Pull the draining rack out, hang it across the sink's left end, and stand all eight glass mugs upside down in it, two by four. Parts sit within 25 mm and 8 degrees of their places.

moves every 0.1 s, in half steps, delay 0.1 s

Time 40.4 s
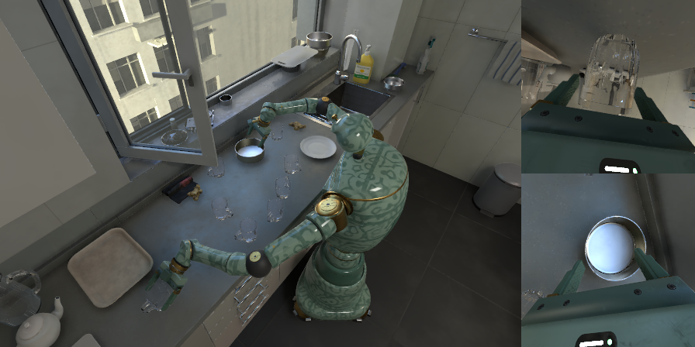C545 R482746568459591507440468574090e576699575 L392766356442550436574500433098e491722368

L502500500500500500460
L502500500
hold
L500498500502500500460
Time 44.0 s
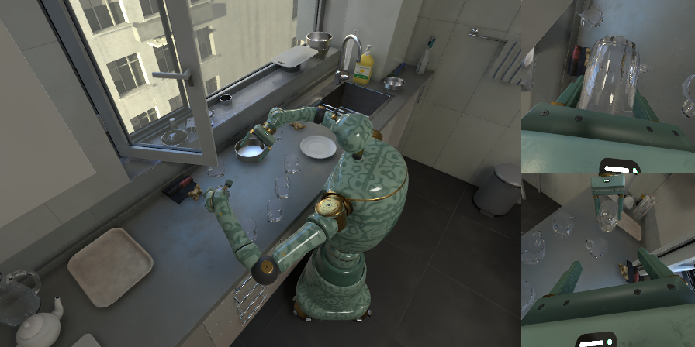C545 R480711497439544434429432520100e571711571 L445733454480569570563563456077e497713358

L561474602547512483500
L560474600547512485500
L558474595545512485500
L552476581537510488500
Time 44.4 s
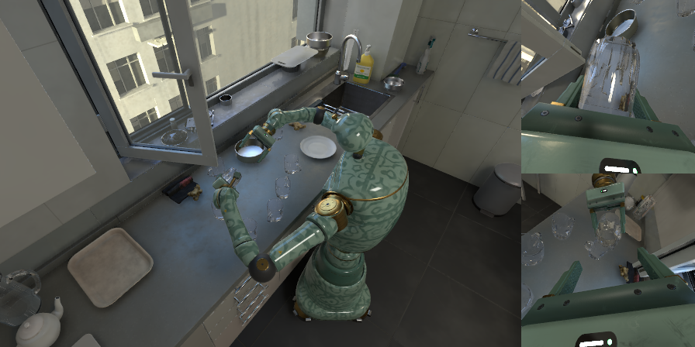C545 R480711497439544434429432520100e571711571 L458728476494543590568568472077e494719363

L543476566527508491500
L531480545517504492500
L519488524510502495500
L511494509
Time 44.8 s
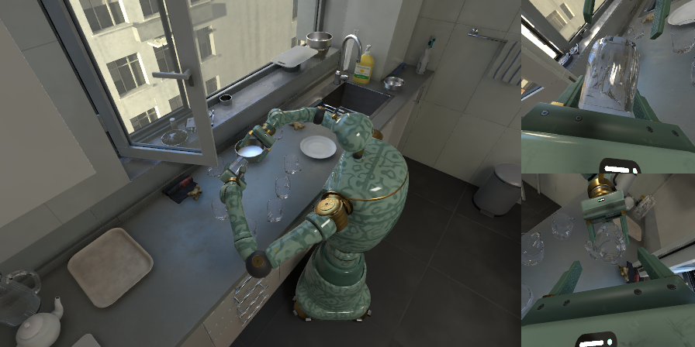C545 R480711497439544434429432520100e571711571 L465724487500530595570568479077e491723368

L504496502
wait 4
R502500500
R502500502
hold
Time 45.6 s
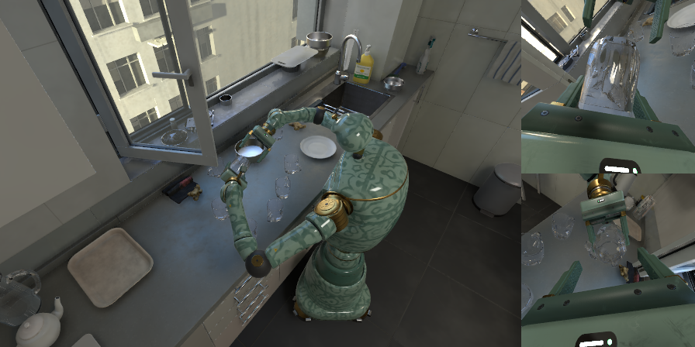C545 R480711497439544434429432520100e571711571 L465724487500530595570568479077e491723368

hold
hold
B500498501
B498494502
B496487503
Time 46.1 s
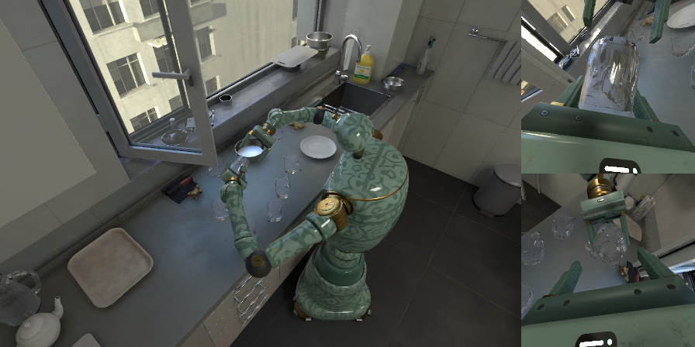C545 R480712497439544434429432520100e571711572 L466724487500530595571568479077e492723369

B494480505
B493473508
B491467510
B489462511
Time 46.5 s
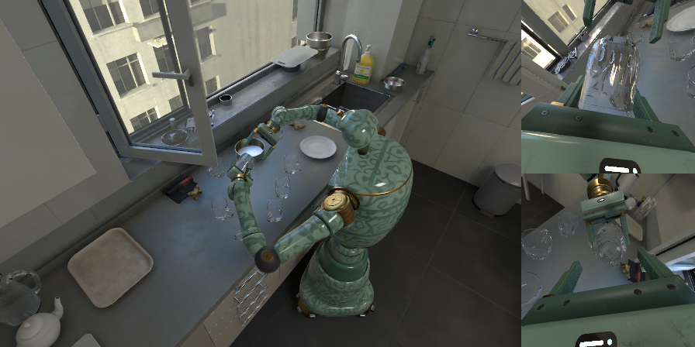C545 R488711503441544432429432519100e577711579 L474724492497530595571568481077e503723374

B488457512
B488453513
B487450514
B486448514
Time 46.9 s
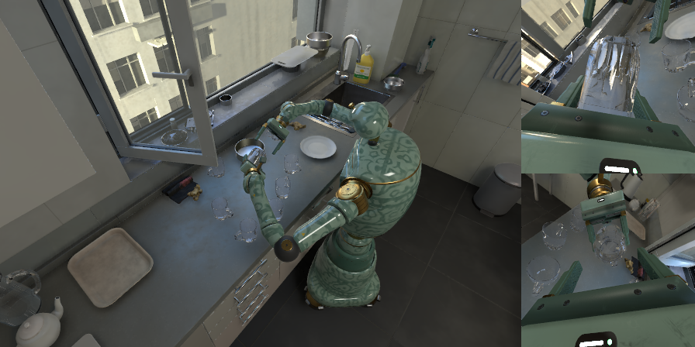C545 R501711514443544430428432516100e587711593 L488724502494530595572568484077e521723385

B485447515
B485447515
B486448515
B487449514
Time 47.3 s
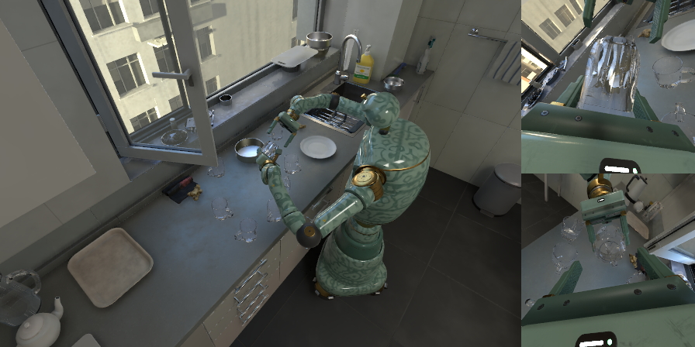C545 R516711526447544427428432512100e598711610 L503724514489530595572568487077e542723399

B487452513
B488455513
B489459512
B490464510
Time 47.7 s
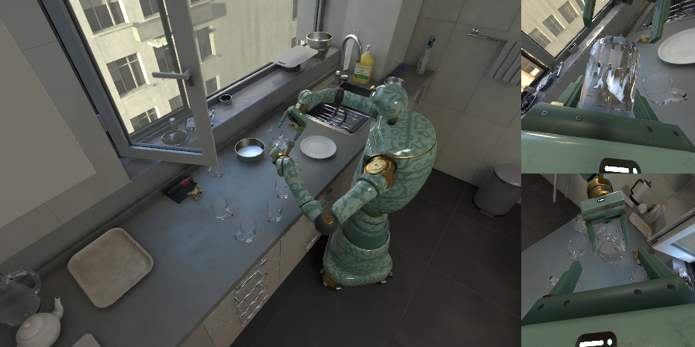C545 R528711537450544425427432510100e607711624 L516724525485530594573568490077e559723411

B491470508
B493476507
B495483505
B498490503
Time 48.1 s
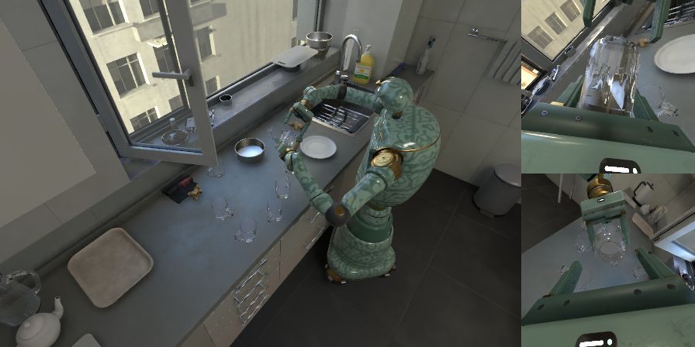C545 R535711544451543424427432508100e612711632 L523724531483530594573568491077e568723418

hold
hold
hold
hold
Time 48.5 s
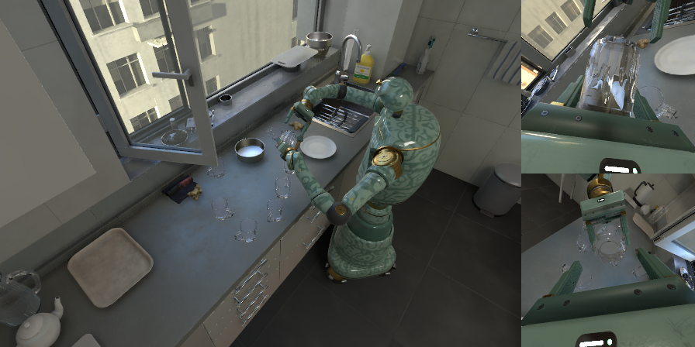C545 R535711544451544424427432508100e612711633 L522724531483530594573568492077e569723419

hold
hold
hold
hold
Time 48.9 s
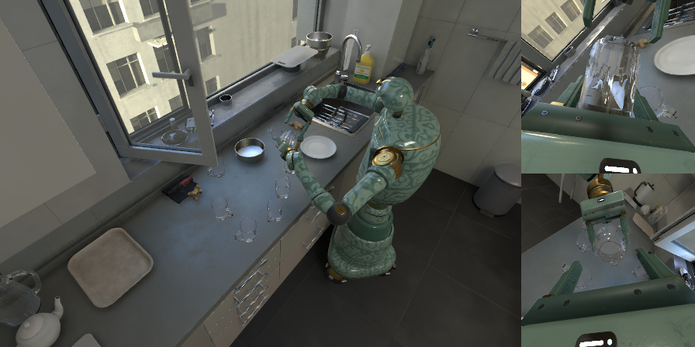C545 R535711544451544424427432508100e612711633 L523724531483530594573568492077e569723419

hold
R499498494500500500487
R492500485
R487504473
R483506468500502502500
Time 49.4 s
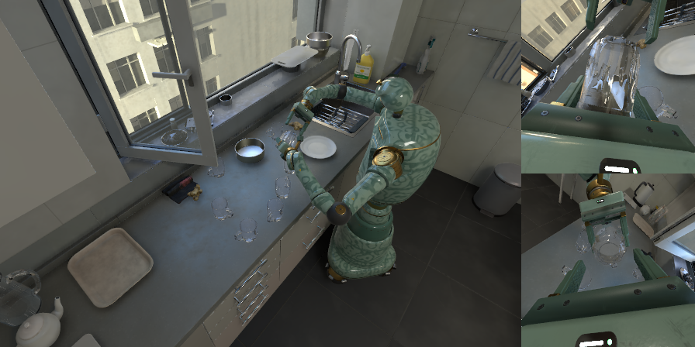C545 R533712541452544424427432508087e610711630 L523724531483530594573568492077e569723419

R483508470
R485510471
R488510479
R493506487
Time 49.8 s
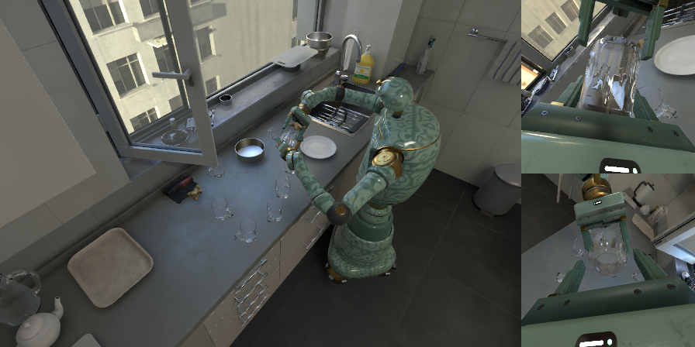C545 R530714535451543425427432508087e606711625 L523724531483530594573568492077e569723419

hold
R502500500
R504500500500500500460
R502500500500500500460
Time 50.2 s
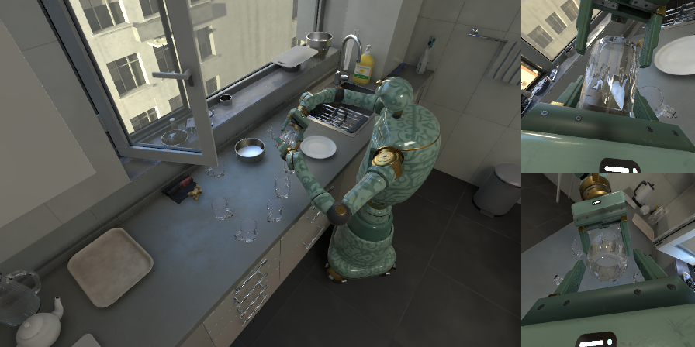C545 R529715534451543425427432508087e606711624 L523724531483530594573568492077e569723419

R502498500500500500460
R500498500500500500490
R500498500498500500490 L504500500500500500516
R500498500498500500490
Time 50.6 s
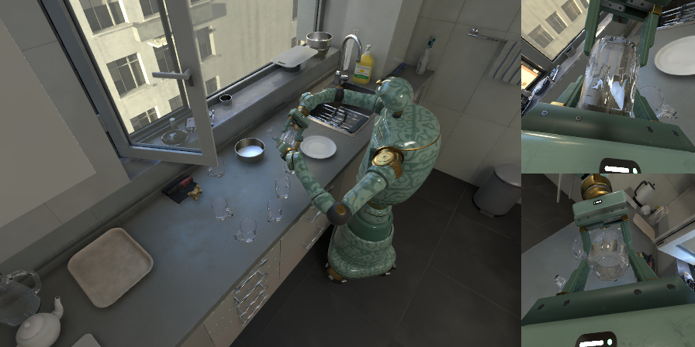C545 R529715534451544424427432508069e606712624 L522724531483530594573568492077e569723419

hold
R502494500500500502500
R504494502 L500500500500500500518
R507494505 L497502494
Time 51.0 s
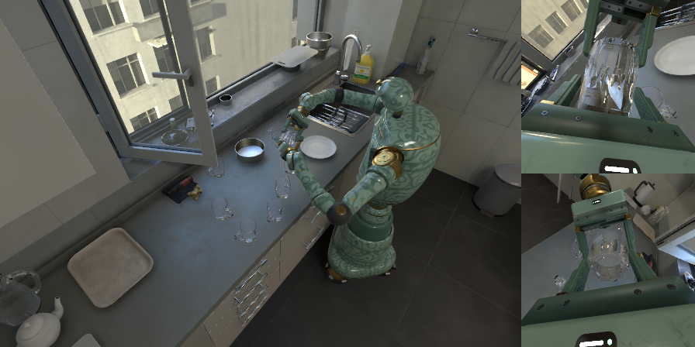C545 R529715534451543424427432508069e606711624 L523724531483530594573568492106e569723419

R509492511 L495504488
R517486524500500500500 L490510477
R524484538502502498500 L484516465498500498500
R530490555504502496500 L483518455495496494500
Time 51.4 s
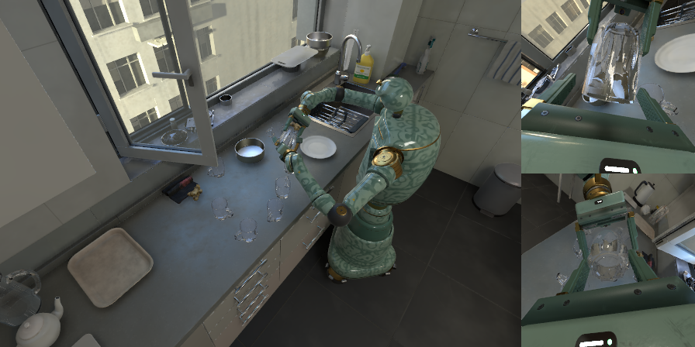C545 R531713538451544425427432508069e609710629 L520726527483530594573567492110e571724417

R533498573507504493500 L485518447493492489500
R539508587511506489500 L488516439488492483500
R542516596515508484500 L491516435486490481500
R542520600514508482500 L491514433486488479500
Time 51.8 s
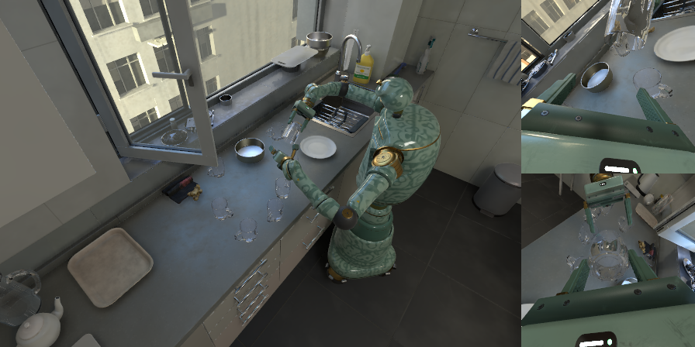C545 R539714555452553430422438507069e619707640 L517730515481538590580559491110e576720411

R540522600515508484500 L491514433486488479500
R540524602517508484500 L491516433484488480500
R542522602516510482500 L491516433484488480500
R542520602516510482500 L493516432486488479500
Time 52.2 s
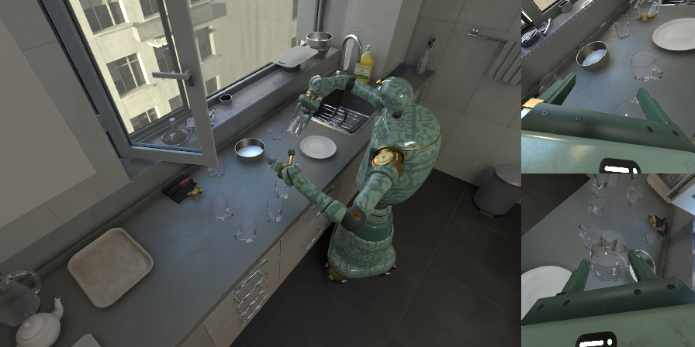C545 R548720578455567441415447505069e632704649 L515734500480552583589545494110e580716406

R542520602517508484500 L493516432486488479500
R542520602515508484500 L493514432484488480500
R544522602516510482500 L493514432484488480500
R545520604516510482500 L493516432486488477500
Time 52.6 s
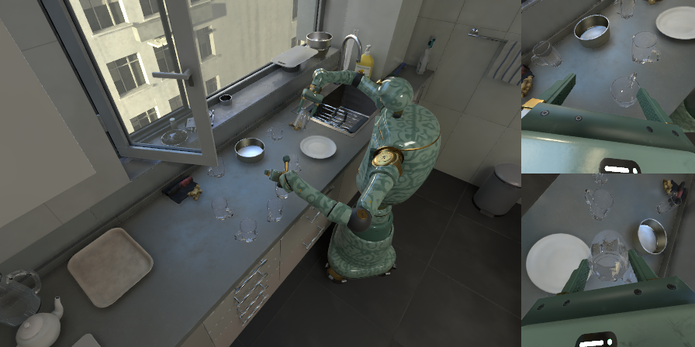C545 R557725600461579452409458506069e644702655 L513737484482564575596529498110e583713404

R542520602516508482500 L493514430486488479500
R542520602517508484500 L493514432484488480500
R542520602517510484500 L493516432484488480500
R545520604514510482500 L496516436486488479500
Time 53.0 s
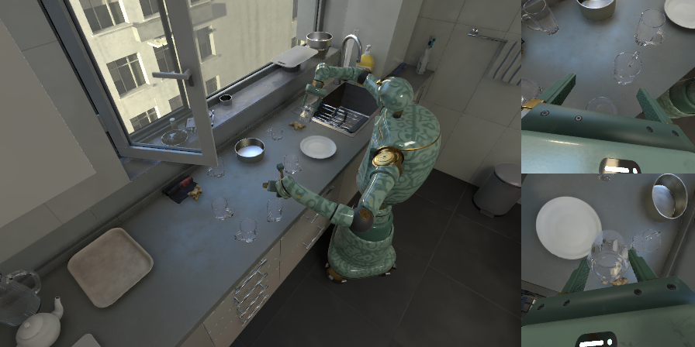C545 R566730623469588465405469508069e653700657 L511741469487574566599513505110e584712404

R545518604514508482500 L496520440488490481500
R542518602516508482500 L495524454490492485500
R542518602517510484500 L497526468491494491500
R545520604517510484500 L498522482
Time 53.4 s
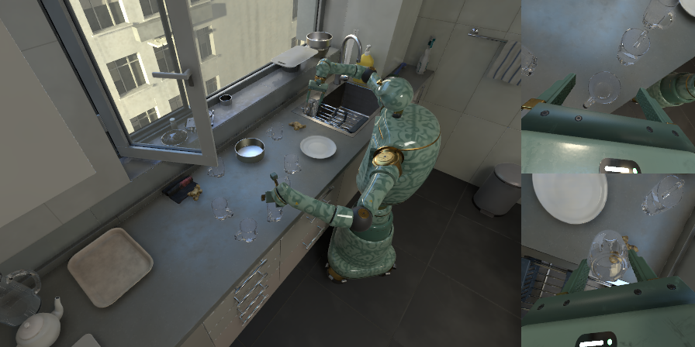C545 R577735648480596479402482512069e659699658 L509747457493581558599501512110e583712405

R545518604516508482500 L501516494498500498500
R545518604516508482500
R542518600518510484500 L500502500
R541522592517508484500
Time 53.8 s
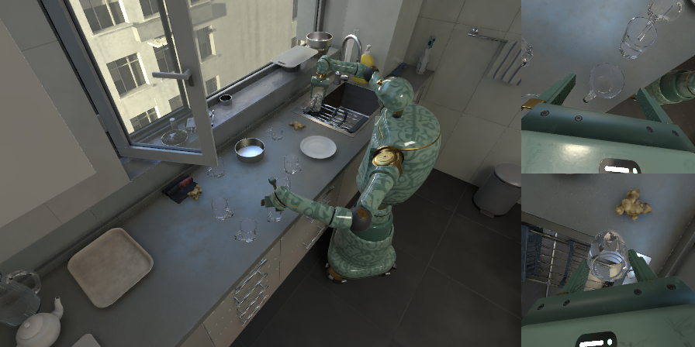C545 R585739668490599490402492516069e661698658 L509749456493582557599500512110e582713405

R536526581513506487500
R526528560511506489500
R518528538507504493500
R508522517
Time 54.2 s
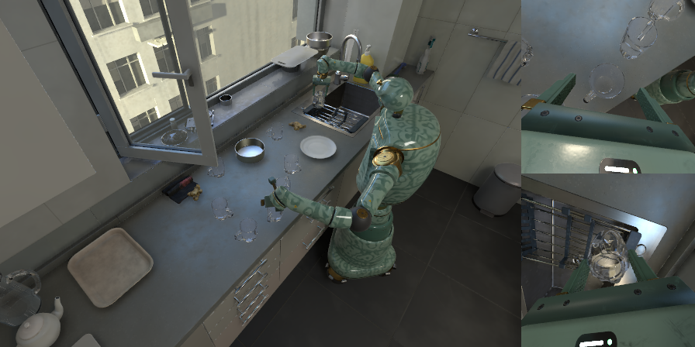C545 R592746684499600499402499521069e660699658 L509749456493582557599500512110e582713405

R505514506
R502504500
hold
R500496498
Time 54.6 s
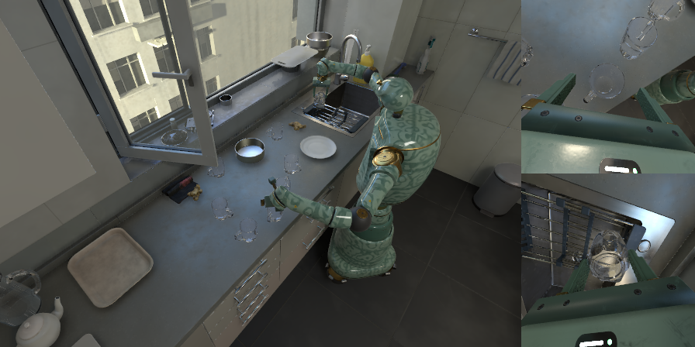C545 R593749685499600500402499521069e660700659 L509749456493582557599500512110e582713405

hold
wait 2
R500500500502500500500 L502504502
R500504500502502500500 L502510504
R498512498 L501518508500502500500
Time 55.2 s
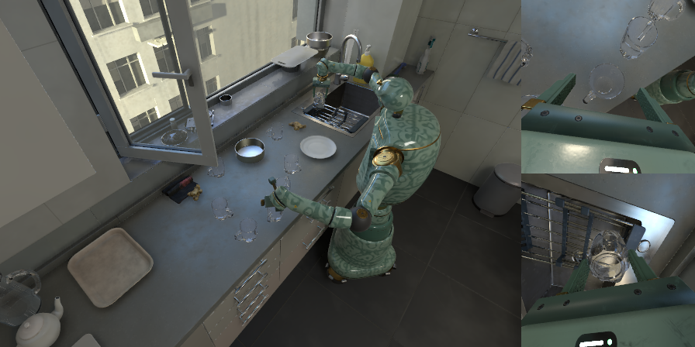C545 R592750685500600500402499521069e660700659 L510750457493582557599500512110e583713405

R498524498 L501524512500504500500
R498536500 L499532514e498502502
R500544500e502508500 L499538514
R502548500e502510500 L499536514
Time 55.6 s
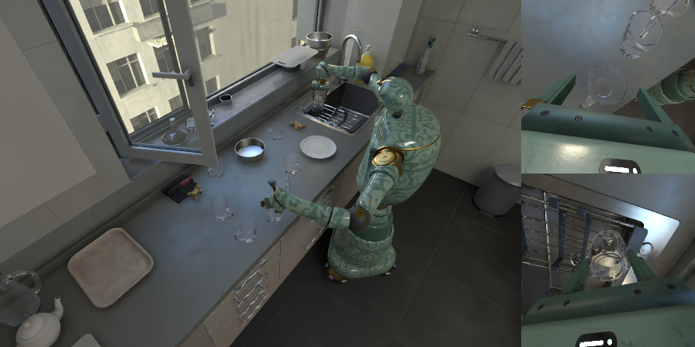C545 R592758685500600500402499522069e660702659 L509757460494582557599500510110e581714406

R502546500 L501536512500500500488
R502546500 L499532510
R500542502 L499526508
R498536502500498500500 L501518506
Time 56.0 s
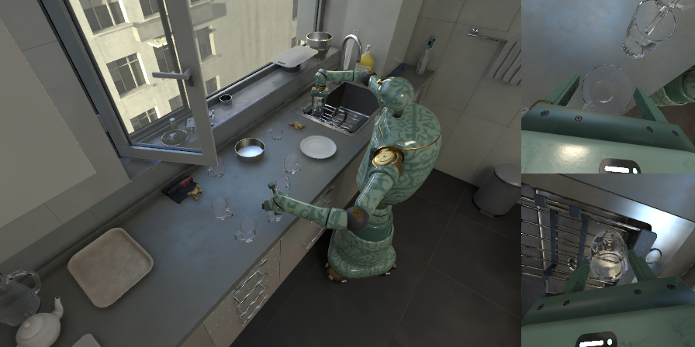C545 R592769686499600500402499522069e659706659 L509764463495582557600500510098e581716407

R496528504500496500500 L500512504
R496522504502494500500 L500506502
R494518505502494500500 L500504500500500502460
R496514502 L502502500500500502460
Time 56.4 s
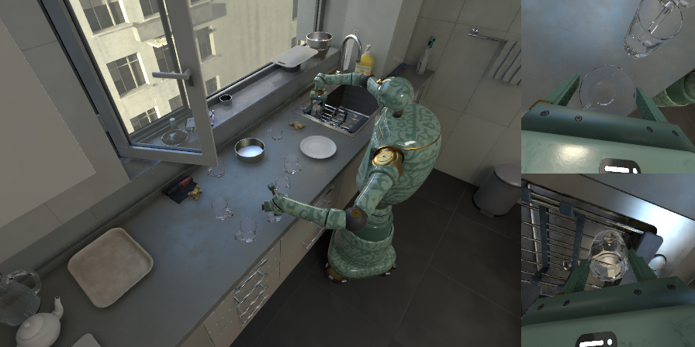C545 R590775687500600501402500518069e657709658 L509766463494582557600500510082e580717407

R498508502500498500500 L502500500500500500460
R500504500 L502500500500500500490
L502500500500500500490
L502500500500500500490
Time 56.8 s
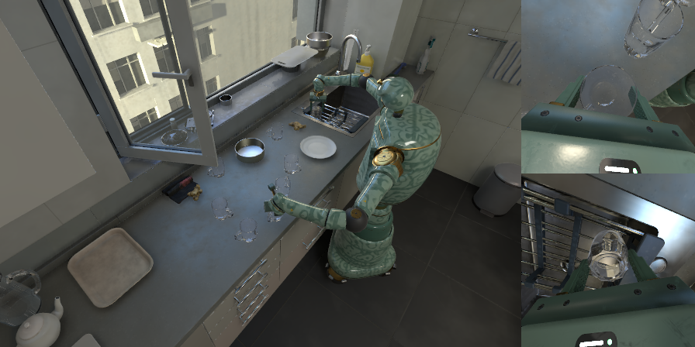C545 R590777687500600501401500517069e656709658 L509766463494582557600501510079e580717407

hold
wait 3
R502498500
R502502500
R502504500
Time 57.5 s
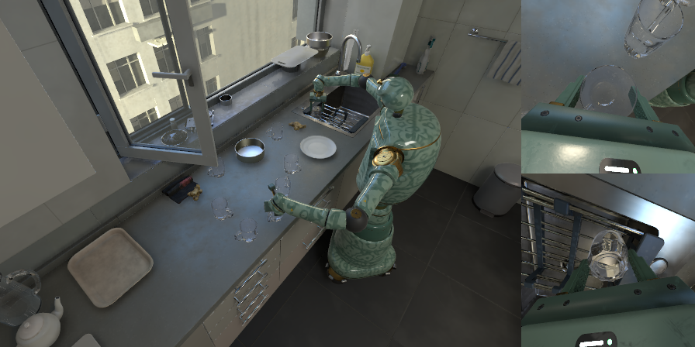C545 R590777687499600500401499517069e656710658 L509766463494582557600501510079e580717407

R502496500
hold
R500496500
hold
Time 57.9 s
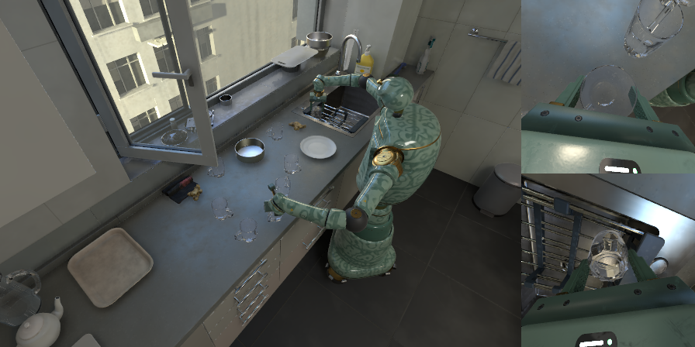C545 R590777687500600500401500517069e656709658 L509766463494582557600500510079e581717407

hold
hold
R502498500500500500510
R502498500500500500508
hold
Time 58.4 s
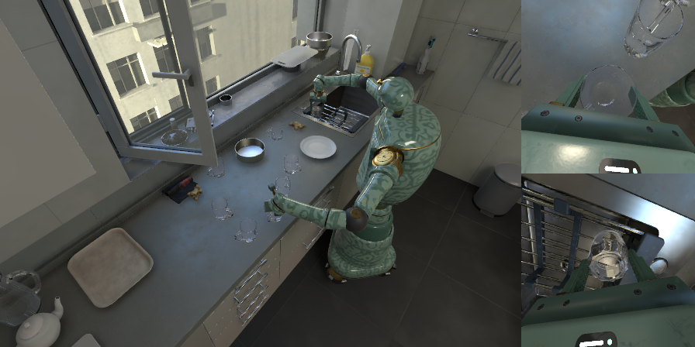C545 R590777687500600500401500517079e656709658 L509766463494582557600500510079e580717407

R500500500
R500498500 L500494500
R502490500 L500484500
R502476500 L500466500
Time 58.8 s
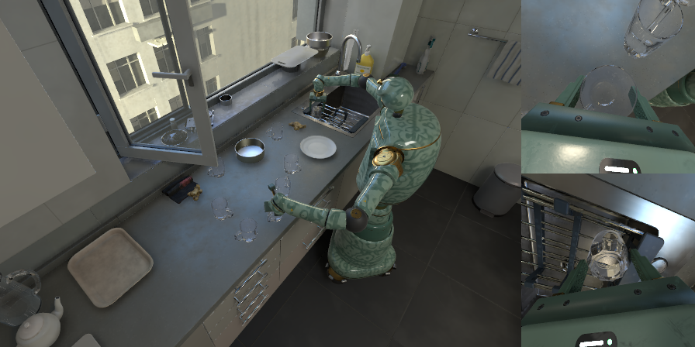C545 R590777687500600500401500517077e656709658 L509766463494582557600500510079e580716407

R502460500 L502446500
R497446494498498504523 L504430502
R492438483497496508500 L505422508502496496500
R485436469491494515500 L507424525503492488500
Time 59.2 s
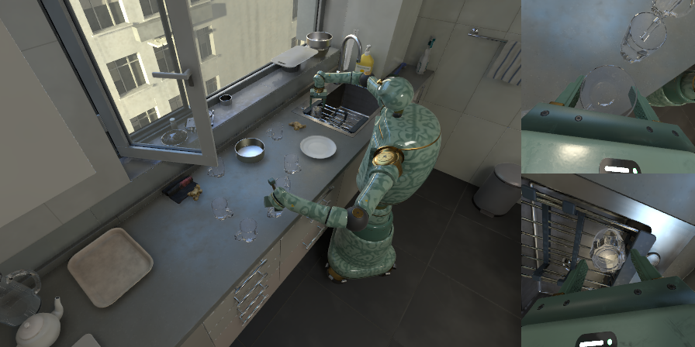C545 R589767686498600500401498516097e658705659 L509754464494582557599500511079e580713407

R475440452486490522500 L511436547502486480500
R468444439483486530500 L515446569503478472500
R465446427481484534500 L519454589504472463500
R464446423480484536500 L522458598504470457500
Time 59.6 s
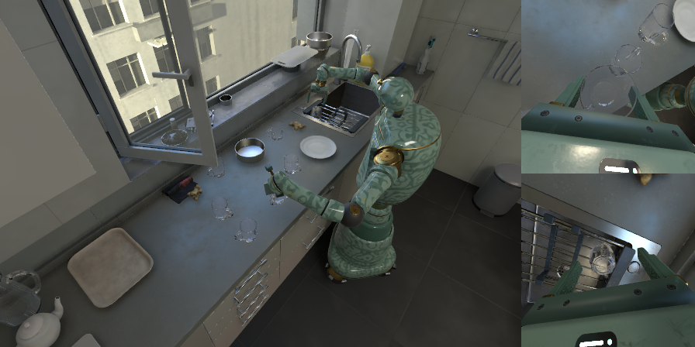C545 R583754675480597489402480508100e665704659 L512741476501581558595482524079e573712413

R462446421478482536500 L522460600504468455500
R462446421478482536500 L522460600506466455500e462484544
R462444421480482536500 L522460600506466455500e466482544
R464444421480482538500 L522460598506468457500e465484548
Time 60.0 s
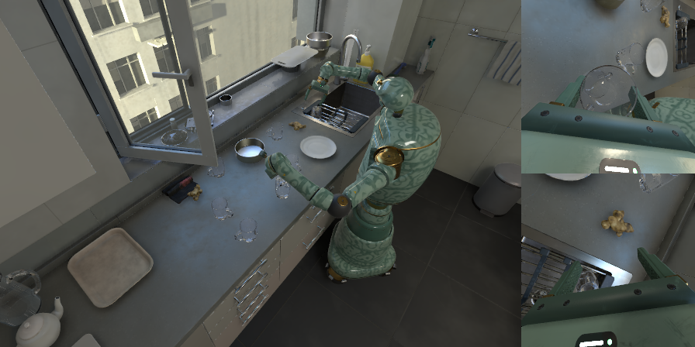C545 R575742657457585470411455500100e669705660 L517732498513577562575451545079e564709423

R464444421478484538500 L520460600504468457500e469486549
R464442423478484536500 L520458602504468455500e469482553
R466442423478482536500 L520456600506466455500
R466442421478482538500 L520458600506466455500
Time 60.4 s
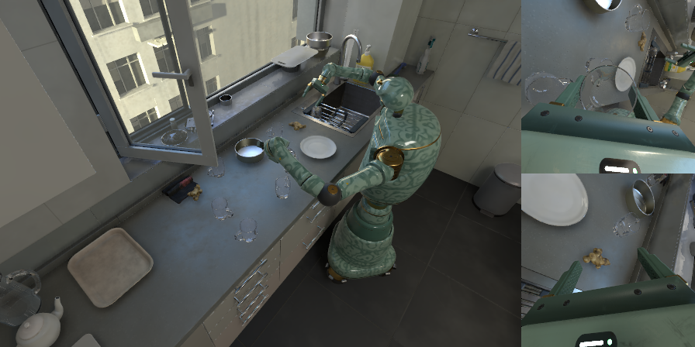C545 R567729640441565452427432498100e670707660 L521724521522569568541430558079e557705435

R466440421478482538500 L520458600506468455500
R466440423480482536500 L518458601506466455500
R468440425480482536500 L518458601506466457500
R470440423478482538500e470516497 L518458599506466457500e484496556
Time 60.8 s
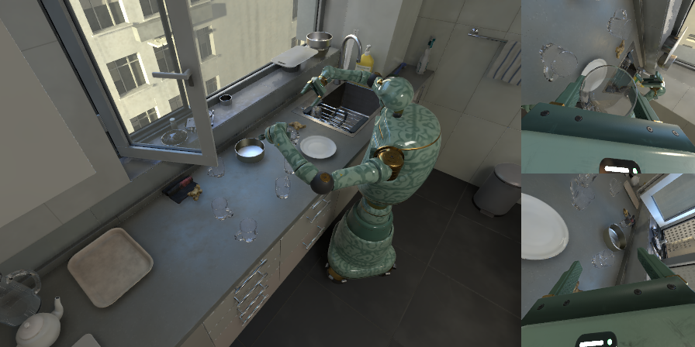C545 R559716623435539435448414501100e666710659 L526715544526559577499421561079e553702447

R470440423478484538500 L518458599506466455500
R470446427479486534500 L516458599506468457500
R471454431483486530500 L518460597506470459500e492496561
R472464441488490521500 L517464587505472465500e495498555
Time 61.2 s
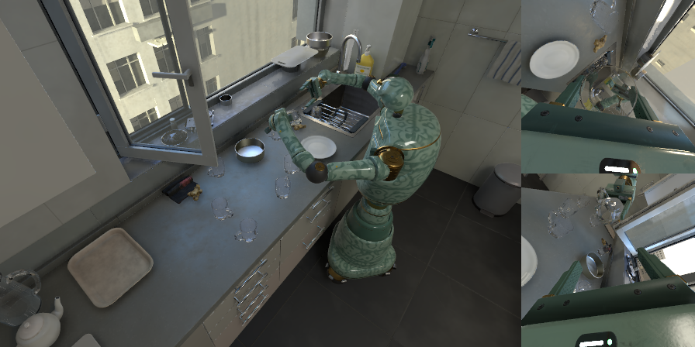C545 R553704606437511423472405510100e656715658 L530706566524549584459426554079e550701461

R475478454493494513500 L517472569503478474500e498492542
R483490468497496508500 L515482545504486483500e499490528
R492494481 L508490523503494492500
R497498490498500500500 L505496510
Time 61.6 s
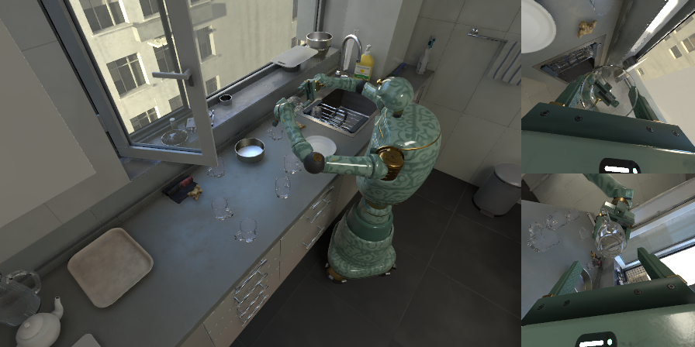C545 R548700597440501420481403513100e649717656 L533701580520543588440434546079e550699468

L502498502
hold
R502498500
hold
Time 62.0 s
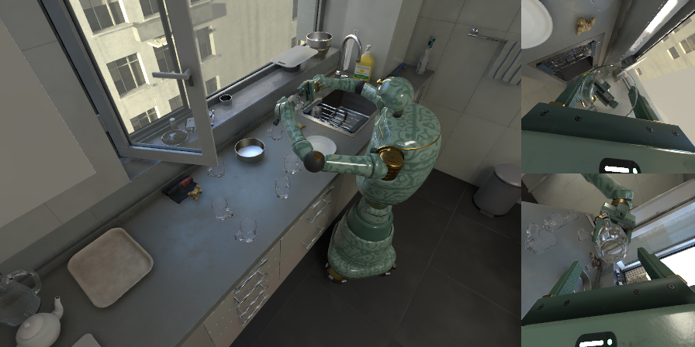C545 R547700597440501420480403514100e649717656 L533701581520543588440435546079e550699468

hold
R499494492500500500487
R494490484502500502500
R487486475
R483486470
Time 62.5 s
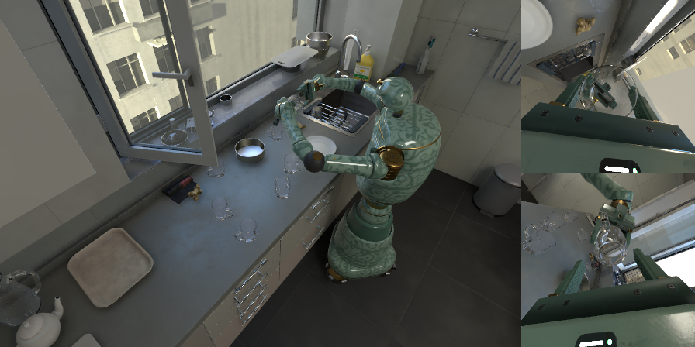C545 R546698594440501420481403513087e647716655 L533701581520543588440435546079e550699468

R481490468
R481494470
R486498477
R491500487500502500460
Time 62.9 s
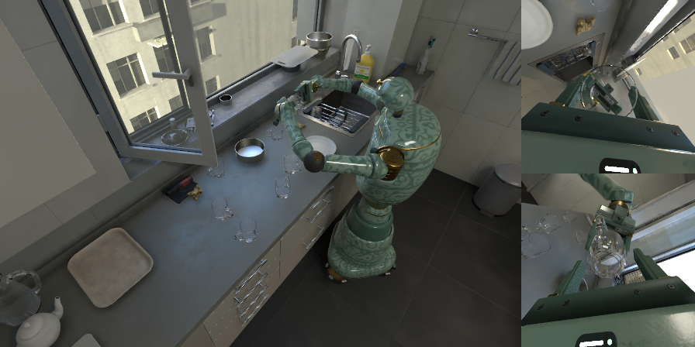C545 R541697587440501420481403513087e641716653 L533702581520543588440435546079e550699468

R497498494500502500460
R502498498500500500460
R502496498500500500490
R502498498500500500490 L502500500500500500514
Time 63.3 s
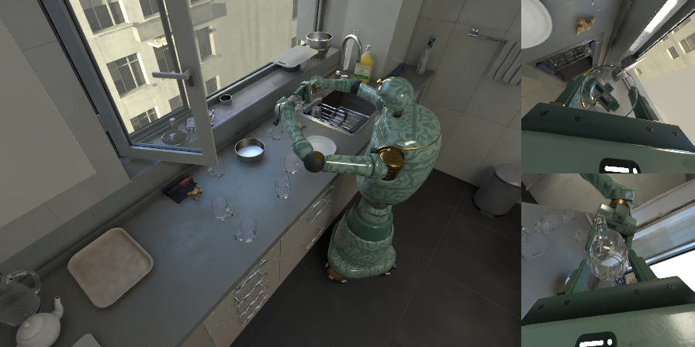C545 R541697587439502421480403513068e640715653 L533701581520543588439435545079e550699468

R502498498500500502490
hold
hold
R502496500 L502500498500500500518
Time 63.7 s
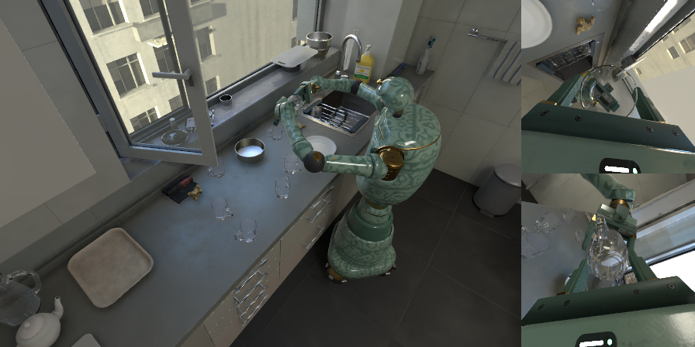C545 R541697587439502421481403512068e640715653 L533701581520543588439435545093e550699468

R505496506 L497500492
R511498513 L493500487
R521500524500500498500 L488500477498502502500
R528502537502502496500 L485502469
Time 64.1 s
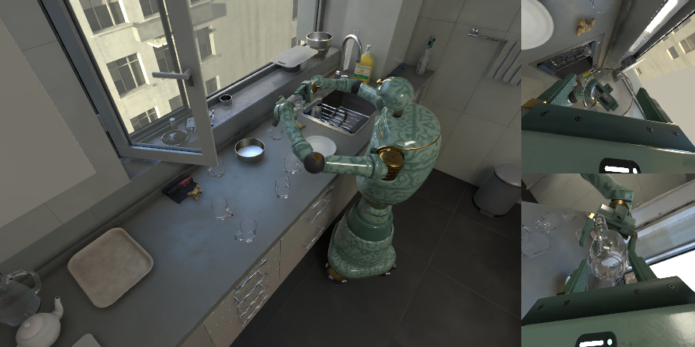C545 R543697590439502421480403512068e643715654 L531702578520543588440435546110e550699467

R535510553507504491500 L487512467492506505500
R541520566512506483500e556474518 L492520465487510509500
R544530578516508476500e564464518 L499528468481514514500
R547536586519510472500 L505536471478518516500
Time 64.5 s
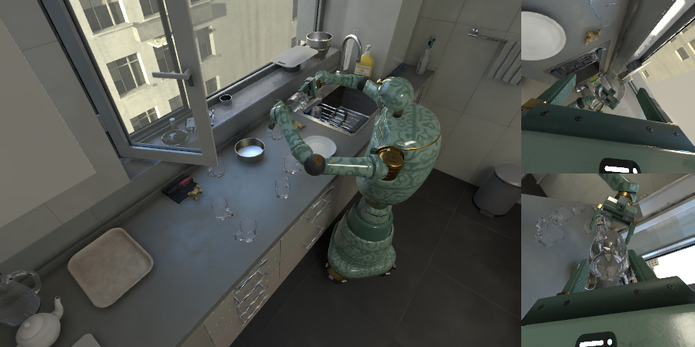C545 R551702604437517424469405505068e656710658 L529706570523552582448435556110e550699464

R549540591523512468500 L509538473476520519500
R550542593523512468500 L509538471476518519500
R550540593523512468500 L509538471476518517500
R550540593523514468500 L507538469476520517500
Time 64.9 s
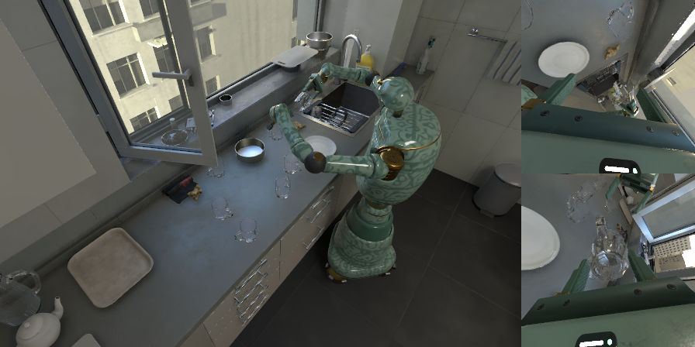C545 R562711625438545435446416493068e666705659 L531715564525570567466441573110e550697466

R550540593523514468500 L507538471476520519500
R552540593523512468500 L507538471476518519500
R554538595523512470500 L507536469476518517500
R554538595523512470500 L507536469474518517500
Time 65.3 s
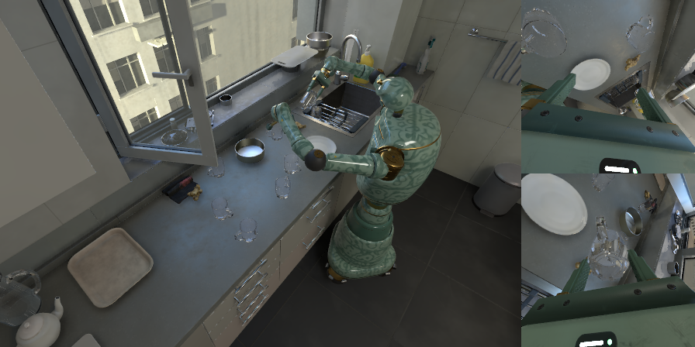C545 R574721646447570451426434486068e671703660 L532724558524584549485453587110e551695467

R554538595523512468500 L505536469476520519500
R554538595523512468500e498484498 L505536469476520519500e500496504
R554538595523512468500e496482498 L505536469476518517500e502490504
R554534595525512467500 L505536469476518517500e503486506
